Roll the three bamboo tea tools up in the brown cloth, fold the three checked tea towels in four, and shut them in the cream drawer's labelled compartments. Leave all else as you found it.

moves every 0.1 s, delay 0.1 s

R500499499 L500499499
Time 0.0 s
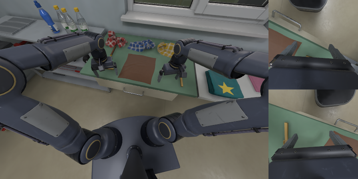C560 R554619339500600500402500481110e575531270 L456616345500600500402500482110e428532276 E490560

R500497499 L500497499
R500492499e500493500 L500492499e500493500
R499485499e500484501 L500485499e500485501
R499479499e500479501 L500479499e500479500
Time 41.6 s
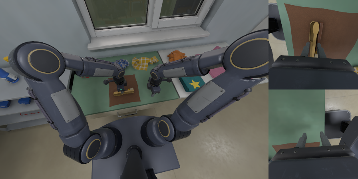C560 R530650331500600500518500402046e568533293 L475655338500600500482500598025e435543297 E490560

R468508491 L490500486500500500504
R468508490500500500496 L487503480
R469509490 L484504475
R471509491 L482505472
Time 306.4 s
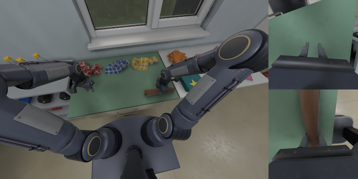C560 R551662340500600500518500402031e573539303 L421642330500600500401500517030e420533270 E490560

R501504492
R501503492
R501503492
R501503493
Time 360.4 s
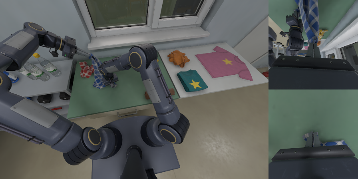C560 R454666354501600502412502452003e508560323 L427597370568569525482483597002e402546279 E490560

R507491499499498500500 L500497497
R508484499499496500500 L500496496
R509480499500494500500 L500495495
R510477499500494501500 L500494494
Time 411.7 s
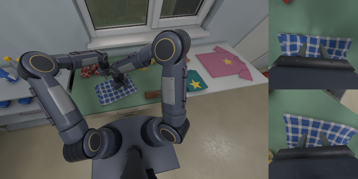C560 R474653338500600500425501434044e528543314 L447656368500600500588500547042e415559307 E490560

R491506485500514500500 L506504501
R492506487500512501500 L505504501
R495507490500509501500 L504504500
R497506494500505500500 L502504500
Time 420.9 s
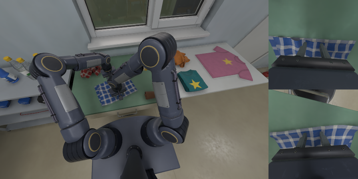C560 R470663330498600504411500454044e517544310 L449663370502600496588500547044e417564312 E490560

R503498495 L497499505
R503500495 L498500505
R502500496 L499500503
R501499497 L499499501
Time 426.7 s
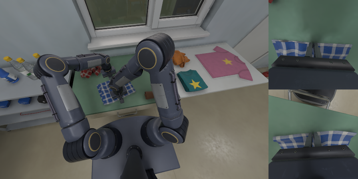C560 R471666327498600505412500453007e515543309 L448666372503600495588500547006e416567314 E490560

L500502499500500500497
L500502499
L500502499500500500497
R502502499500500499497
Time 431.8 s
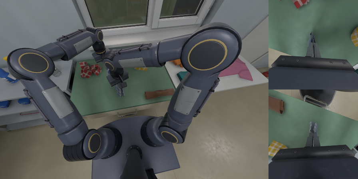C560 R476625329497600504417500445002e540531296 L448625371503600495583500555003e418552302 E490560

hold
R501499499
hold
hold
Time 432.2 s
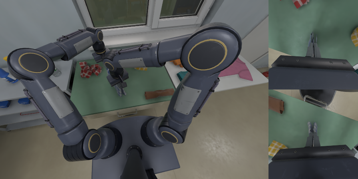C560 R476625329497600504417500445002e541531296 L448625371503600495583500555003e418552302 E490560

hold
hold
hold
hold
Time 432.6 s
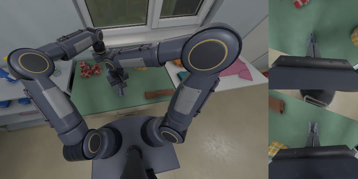C560 R476625329497600504417500445002e541531296 L448625371503600495583500555003e418552302 E490560

hold
hold
hold
hold
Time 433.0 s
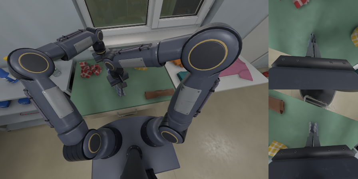C560 R476625329497600504417500445002e541531296 L448625371503600495583500555003e418552302 E490560

hold
hold
hold
hold
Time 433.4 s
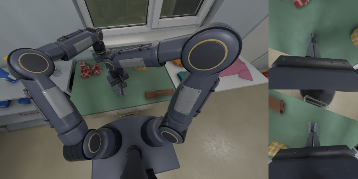C560 R476625329497600504417500445002e541531296 L448625371503600495583500555003e418552302 E490560

hold
hold
hold
hold
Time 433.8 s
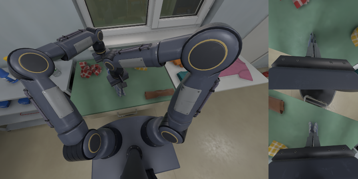C560 R476625329497600504417500445002e541531296 L448625371503600495583500555003e418552302 E490560

hold
hold
hold
hold
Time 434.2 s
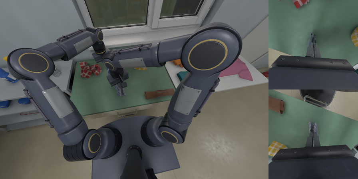C560 R476625329497600504417500445002e541531296 L448625371503600495583500555003e418552302 E490560

hold
hold
hold
R503500502500496500500 L499499498501496500500
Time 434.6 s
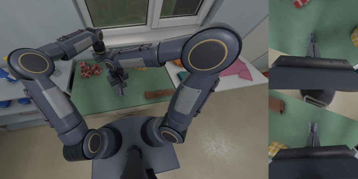C560 R476625329497600504417500445002e541531296 L448625371503600495583500555003e418552302 E490560

R507500506500492500500 L498499497501492500500
R510499510500489500500 L496499496500489500500
R512499512500488500500 L496499495500488500500
R514499514500486500500 L495499494500486500500
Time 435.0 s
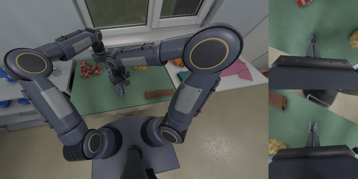C560 R478625332497600504423500436002e542531297 L447625371503600496577500563003e418551301 E490560

R515499514500484500500 L495499494500484500500
R515499516501483500500 L494499494500483500500
R515499517501483500500 L495499494500482500500
R514500517500483500500 L496499493500483500500
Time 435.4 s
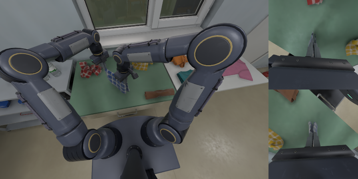C560 R484625339496600503440500420002e547532299 L444625368504600497561500580003e417549298 E490560

R513500516500483500500 L497499493500483501500
R511499515500484500500 L499499493500484500500
R509499515500484500500 L501499493500485500500
R508500517500484500500 L501499493500484500500
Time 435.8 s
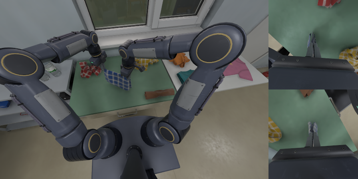C560 R490625346495600502461500408002e550534302 L443625366505600498539500592003e417546295 E490560

R508500519500483500500 L502499492500483500500
R507500520500483500500 L503499491500482500500
R507500520501482500500 L503500491500482500500
R506500519501483500500 L503500491500483500500
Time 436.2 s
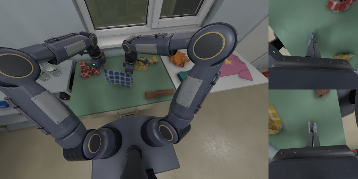C560 R493625355495600500485500401002e551536307 L444625363505600500514500599003e418544291 E490560

R505500519500484500500 L503500490500484500500
R504500516500486500500 L503500491499487500500
R504500514500488500500 L503500492499489500500
R502500510501491500500 L502500493500491500500
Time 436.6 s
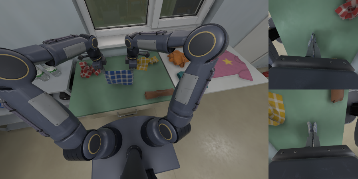C560 R495626363495600499509500400002e551540312 L445626359505600500491500600003e419541288 E490560

R502501506501494500500 L501500494500494500500
R501502502 L501502495
R501504499 L501504496
R501506497 L500506497
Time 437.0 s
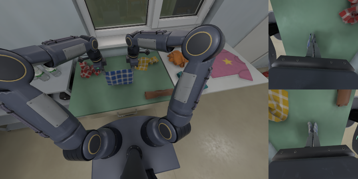C560 R495626366494600500518501402002e551541315 L446626357506600500482501598003e419540287 E490560

R501508496 L500508497
R501509495 L501509496
R502510493 L501510494501500501500
R502511490501500500500 L502512490502500501500
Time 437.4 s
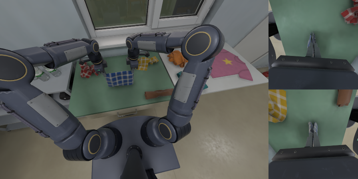C560 R496630365495600500518501402002e551541315 L446630356506600500482501598003e419541287 E490560

R503512486503500500500 L503512486503500500500
R503513483504500501500 L503513482504500500500
R503514481504500501500 L502514481504499501500
R504515481503500500500 L503515481503499501500
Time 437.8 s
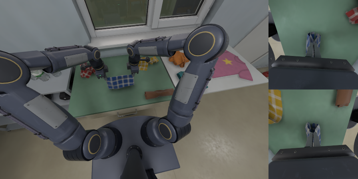C560 R497636360494600503518504402002e552540313 L447636351505600504482496598003e419539284 E490560

R504514482503500500500 L503514482503500501500
R504516482503500501500 L503515482504500501500
R503515482504500501500 L503515482504500501500
R503515482504500500500 L503516482503500500500
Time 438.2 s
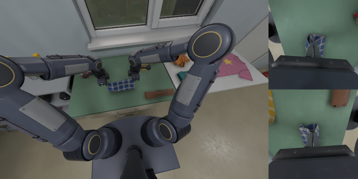C560 R498643352493599508518509402002e553538310 L448642343503599510482491598003e419537280 E490560

R503516482503499500500 L503516482503500500500
R504516482503499501500 L503515483503500501500
R504515482504500501500 L503515482503500501500
R503513483504500500500 L504514483504500501500
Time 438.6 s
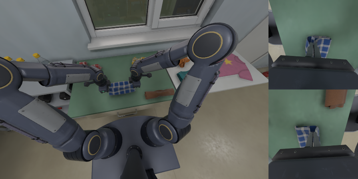C560 R500650345492599513518514403002e552537308 L449650336503599515482486597003e420536279 E490560

R503513484504500500500 L503513484504500501500
R503513485504500501500 L502512484505500501500
R503512484505500501500 L502511484505500501500
R503510485505500501500 L503510485504500501500
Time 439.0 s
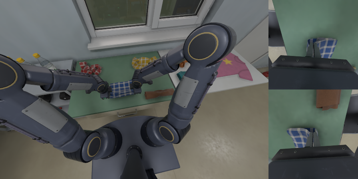C560 R501656338491598519518520404002e547535306 L451656329502598521482480596003e424535279 E490560

R503510486504500500500 L503510486504500501500
R502509489 L502510489
R502508491501500500500 L501509491
R502508493 L501507494501499500500
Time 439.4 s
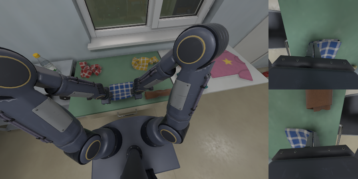C560 R502660333490597524518525405002e539534302 L452661323501597526483475595003e432533280 E490560

R502507494 L501507494
R501504496 L501504496e508501505
R500502498 L500502497e501501503
R500501499 Le500500501
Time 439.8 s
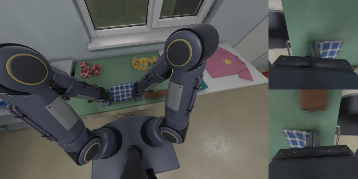C560 R502663330490596524518526405002e533534301 L452664321501596526482474595003e438534283 E490560

hold
hold
R501500498500500499510 L500499499499500501510
R501500497499500499512 L501499498499500501512
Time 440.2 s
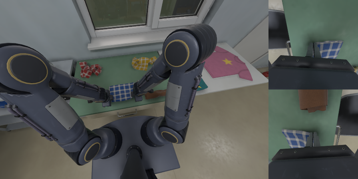C560 R502664330490596524518526405002e532534301 L452664321501596526482474595003e438534283 E490560

R500499497498500499500 L501499497498500501500
R501499497498501499520 L501500496498500501520
R501499496498501498500 L500499496498500501500
R501499495498500498507 L501499495497500501507
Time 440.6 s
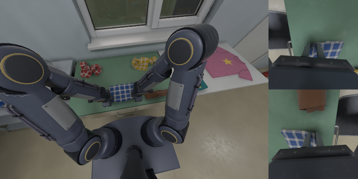C560 R503664329492597522518523404022e534534303 L452664320499597524482476596023e436534283 E490560

R500499495498500498500 L501499495497499501500
R501500495498500498505 L501500495497499501504
R501500496498500499500 L501499495
R501499496498500499500 L501499496498500501500
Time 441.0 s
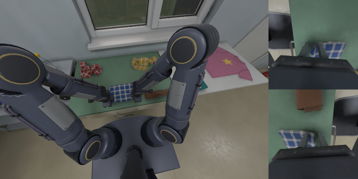C560 R503664327495598519518520404034e536535304 L453664318498598519482480596034e433534283 E490560

R500499497499500499500 L501500497
L501500498499500500500
hold
L500499499
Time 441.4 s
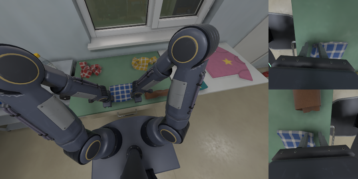C560 R503664326496598517518518403034e537535305 L453664317497598517482482597034e433535283 E490560

R501499499 L500499499499500500500
R502497499499500499506 L499498499499500500506
R504493500497501499500 L496493499497500500500
R506489500495500499500 L494489499495500499500
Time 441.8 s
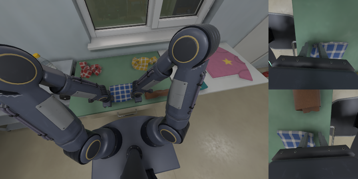C560 R503663326497599517518517403034e538535305 L453663317497599516482484597034e431535283 E490560

R508486500493500499500 L493486498494500499500
R509484501493500499500 L491484497494500499500
R510483501495500499500 L490482498495500499500
R511482502496500499500 L489482498496499499500
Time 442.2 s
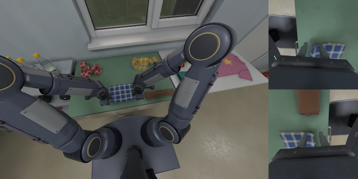C560 R507658327499600508518508402040e549535305 L449658316498600508482492598040e422535277 E490560

R515480505497500500500 L485480500497497499500
R518478508498500500500 L481478501497496500500
R520477509498500499500 L478477502498494500500
R520477511 L477477503499493500500
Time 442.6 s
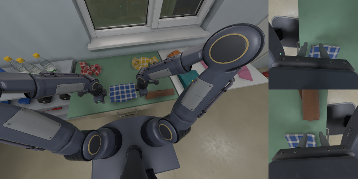C560 R513649329499600503518503402040e559533299 L443649316499600503478497598040e418533268 E490560

R519478511499500500500 L478478504499493500500
R518480510499500500500 L480480504499493500500
R515484509499500500500 L484484503499495500500
R510489506 L488489502499497500500
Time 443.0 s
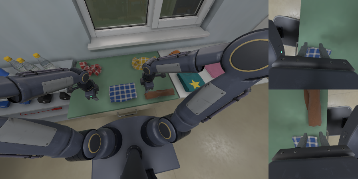C560 R521640334499600501518501402040e566532292 L433640318500600501468499595040e416532259 E490560

R505494502 L494494501499498500500
L498497500500499500500
hold
hold
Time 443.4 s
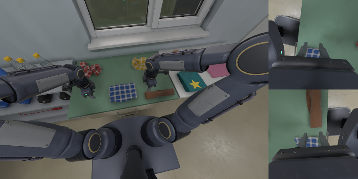C560 R524637336499600500518500402040e568532290 L430636319500600500465500594040e416532257 E490560

L500500499 E498500
E485498
E460494
E428489
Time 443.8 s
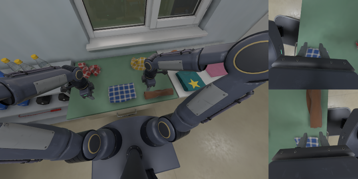C560 R520637337500600500521500402040e566532292 L428637317500600500462500593040e416532254 E488560

E396484
E370480
E353477
E347477
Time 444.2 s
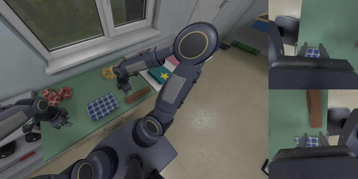C556 R475638334499600500561500421040e535533313 L400638276500600500426500567040e416533215 E462556

E350477
E365480
E388483
E421488
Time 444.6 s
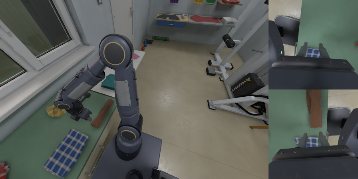C550 R421639299500600500596500472040e482535317 L394639208500600500401500511040e443534168 E426551

E455493
hold
hold
hold
